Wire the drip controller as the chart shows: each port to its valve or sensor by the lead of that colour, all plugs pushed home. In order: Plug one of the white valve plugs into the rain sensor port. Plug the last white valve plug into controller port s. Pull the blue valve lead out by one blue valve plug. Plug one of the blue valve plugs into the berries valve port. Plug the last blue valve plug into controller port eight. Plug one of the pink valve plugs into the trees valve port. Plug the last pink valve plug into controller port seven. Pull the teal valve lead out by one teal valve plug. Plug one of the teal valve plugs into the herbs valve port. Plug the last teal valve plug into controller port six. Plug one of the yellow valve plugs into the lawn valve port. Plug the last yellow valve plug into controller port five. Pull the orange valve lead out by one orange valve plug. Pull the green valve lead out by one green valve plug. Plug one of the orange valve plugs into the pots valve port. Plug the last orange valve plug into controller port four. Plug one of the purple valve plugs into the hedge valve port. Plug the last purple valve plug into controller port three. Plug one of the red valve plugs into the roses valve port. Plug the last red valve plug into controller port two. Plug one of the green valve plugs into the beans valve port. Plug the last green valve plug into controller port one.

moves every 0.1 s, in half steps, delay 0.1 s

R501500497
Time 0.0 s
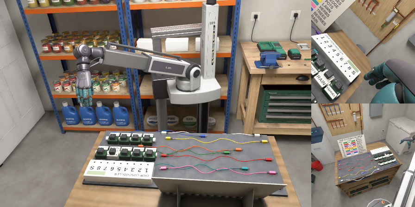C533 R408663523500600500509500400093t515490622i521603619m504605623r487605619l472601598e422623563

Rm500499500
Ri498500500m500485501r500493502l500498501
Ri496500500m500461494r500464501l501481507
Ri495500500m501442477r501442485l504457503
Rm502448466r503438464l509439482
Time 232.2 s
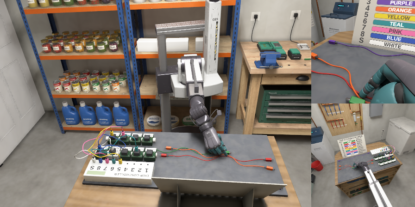C533 R569726483557582493488500401006t515529622i515566623m506536587r492531578l482532571e542687539

Rt500506499
Rt499505499i499502500
Rt499505500i499504501
Rt499499500
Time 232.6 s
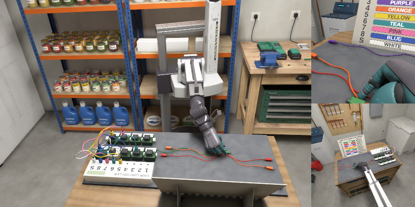C533 R569726483557582494488500401000t516535622i516562622m506536587r492531578l481532571e542687539

hold
Ri500498500
Rt499499500i501496500
Ri501495499
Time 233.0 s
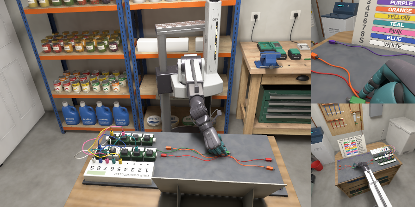C533 R569726483557582493488500401000t516535622i515565623m506536587r492531578l481532571e542687539

Ri501495499
hold
Rt500505498r500500499l501500500
Rt501519492i502484495m500499497r500499496l501499497
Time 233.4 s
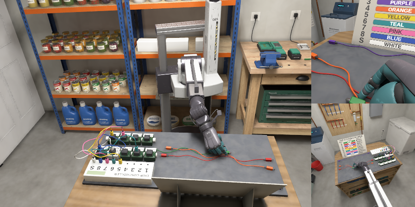C533 R569726483557582493488500401000t516535622i516561622m506536587r492531578l481532571e542687539

Rt503531484i505471488m500498496l502499496
Rt503525488i504476491m500498496r500499496
Rt502516493i503485495m501498496r500499496l502500496
Rt502515494i502486496m501498496r500499496l501499496
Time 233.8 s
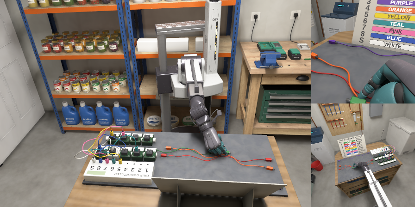C533 R569726483557582493488500401000t515538621i517559622m506534584r492530575l483531567e542687539

Ri501485495m501498496r500499496
Rm500499496r500499496l501499496
Rt502516494i502484495m500499496r500499496l501500496
R499486503m500499496r500499496
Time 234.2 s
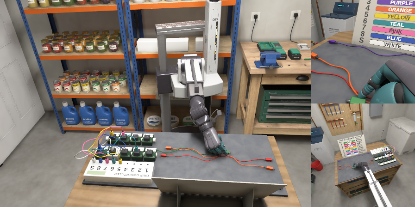C533 R569726483557582493488500401000t515537621i517560622m507533580r492529571l483530562e542687539

R498468505m500499496r500499496l500500498
R496438512m500499496r500500496l500500498
R495412517
R496396518499500498500t502517493i501482494m500500497r500500497l500501499
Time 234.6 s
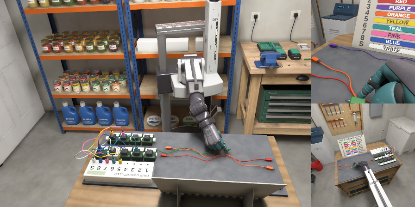C533 R569720484557582493488500401000t515538621i518560622m507532575r492528567l483530558e542682540

R494394519500500494500t503521490i502478492m500500497r500500497
R492394520500500489500t504524488i504474490
R492396518500500487500t505528486i506471488m500501498r500501498l501500500
R491396516499500485500t505531483i506468485m500501498
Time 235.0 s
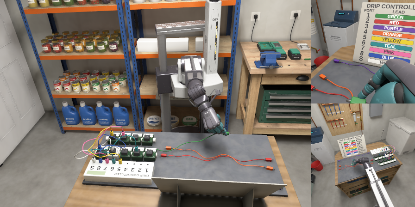C533 R568697488560580493487500401000t514538621i516560622m507532572r492528564l483531557e540664544

R491396516497500486500t506534480i507465483
R488396515497498486500
R488396515499498485500
R486396516499500485500
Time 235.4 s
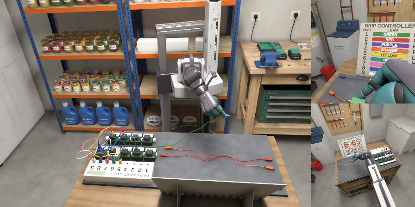C533 R566675492567574491487500401000t514539621i516560622m507533570r492529564l483531556e536648548

R486396516499500485500
R484396514497500486500
R479396512497500486500
R471400513498500484500
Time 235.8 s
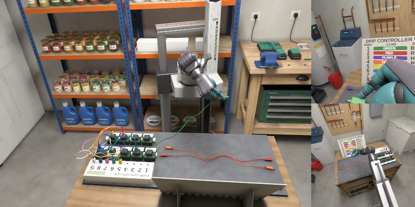C533 R563652495574567490487500401000t514539621i516560622m507533570r492529564l483531556e531632550

R464402511498498484500
R452406509499500485500
R441412508499500485500
R430422506497500486500
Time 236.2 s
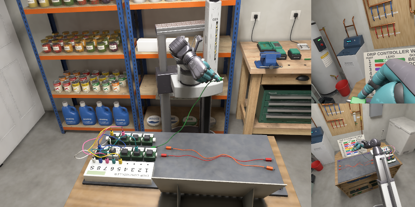C533 R556631498580559490487500401000t514539621i516560622m507533570r492529564l483531556e522617552

R420430501497500486500
R413440500499500485500
R406448498499500485500
R402456495497500486500
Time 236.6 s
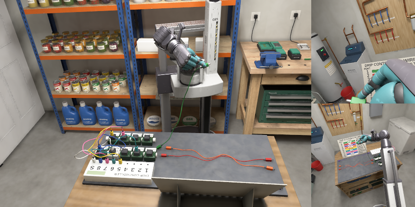C533 R540615499586550489486501401000t514539621i516560622m507533570r492529564l483531556e507607552

R401462495497500486500
R398466494497500486500
R398470494500500487500
R399476492500500487500t506531482i506466484
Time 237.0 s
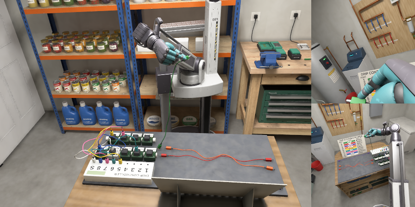C533 R519606498590542488487500401000t514539621i516560622m507533570r492529564l483531556e487602551

R404482492497500486500t505528485i505470487
R416488492497500486500t505525487i505473489r499500498
R433494492499500485500t505522489i504476491
R453498494500500487500t505519492i503480493
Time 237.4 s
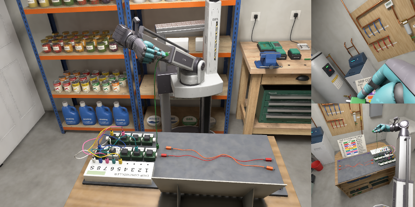C533 R499602497594533487487500401000t513539621i517560622m507533570r492529564l483531556e467602548

R469500496499500492500t504515494i503484495
R484500497499500496500r500500499
Rt503516493
hold
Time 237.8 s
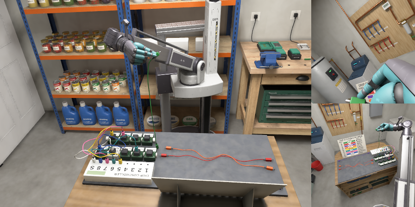C533 R491601496596526488487501401000t514538621i517560622m507533570r492529564l483531556e460604547

hold
hold
hold
R503500497
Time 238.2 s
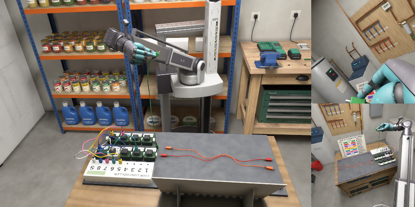C533 R491601496596526487487500401000t514538621i517560622m507533570r492529564l483531556e460604547

hold
hold
hold
hold
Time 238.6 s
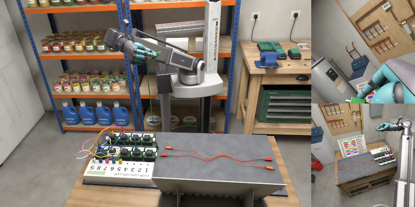C533 R492601496596526487487500401000t514538621i517560622m507533570r492529564l483531556e460604547

hold
hold
hold
hold
